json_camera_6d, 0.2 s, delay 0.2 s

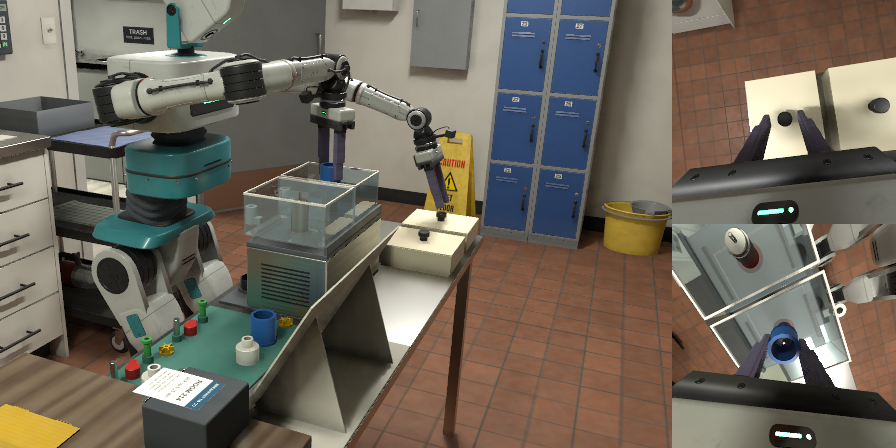R -13 -129 1675, -3 95 32, -56 -28 78, 52. L 320 -67 2017, 29 94 17, -39 28 -88, 50. Base. Camera 687, 3 -95 -32
{"right": {"position": [-0.013, -0.129, 1.675], "rotation": [-0.829, 0.158, -0.537, -0.559, -0.281, 0.780], "gripper": 0.052}, "left": {"position": [0.320, -0.067, 2.017], "rotation": [0.875, -0.184, -0.449, -0.390, 0.282, -0.876], "gripper": 0.050}, "base": [0.000, 0.000, 0.000]}

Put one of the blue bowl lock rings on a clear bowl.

{"right": {"position": [-0.014, -0.100, 1.685], "rotation": [-0.829, 0.159, -0.537, -0.559, -0.280, 0.780], "gripper": 0.040}, "left": {"position": [0.320, -0.067, 2.017], "rotation": [0.874, -0.184, -0.450, -0.392, 0.282, -0.876], "gripper": 0.050}, "base": [0.000, 0.000, 0.000]}
